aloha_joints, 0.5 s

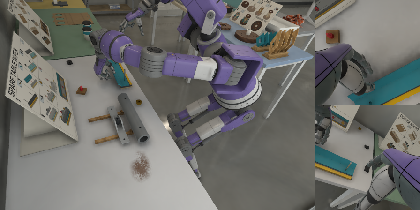R joints 60 120 -12 135 95 -51 43, 418 -316 957, 0 0 -100, 100 0 0, 96, tips 15 -12 123, 23 105 124, 6 106 125, -10 40 71. L joints 132 0 -98 58 104 -82 72, 550 -107 829, -61 -24 -76, -75 -15 65, 18, tips 15 -30 124, 24 -63 126, 6 -63 126, -10 -40 66. Torso joints 265. Base. Camera 568 798 1428, -23 -72 -66, -97 21 11
[2.295, 0.004, -1.710, 1.010, 1.812, -1.435, 1.255, 0.19, 0.015, -0.030, 0.124, 0.024, -0.063, 0.126, 0.006, -0.063, 0.126, -0.010, -0.040, 0.066, 1.047, 2.097, -0.205, 2.353, 1.658, -0.895, 0.758, 1.00, 0.015, -0.012, 0.123, 0.023, 0.105, 0.124, 0.006, 0.106, 0.125, -0.010, 0.040, 0.071, 0.265, 0.000, 0.000, 0.000]

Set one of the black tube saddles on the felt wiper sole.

[2.338, 0.011, -1.685, 1.028, 1.815, -1.467, 1.271, 0.19, 0.015, -0.030, 0.124, 0.024, -0.063, 0.125, 0.006, -0.063, 0.126, -0.010, -0.040, 0.065, 1.052, 2.093, -0.210, 2.351, 1.662, -0.894, 0.744, 0.82, 0.015, 0.000, 0.124, 0.023, 0.089, 0.125, 0.006, 0.094, 0.125, -0.010, 0.040, 0.066, 0.265, 0.000, 0.000, 0.000]
